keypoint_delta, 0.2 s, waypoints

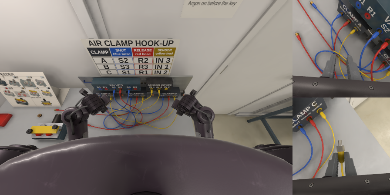R 216 586 243, 16 95 26, 85 0 -53, 12. L -263 544 255, -23 89 39, 72 -12 69, 23. Base. Head 0 60. Camera 778, 0 87 50, 100 0 0

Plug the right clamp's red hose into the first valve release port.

R486501527498499498480499517 L460520491489503491496502484 B500500500 E499499
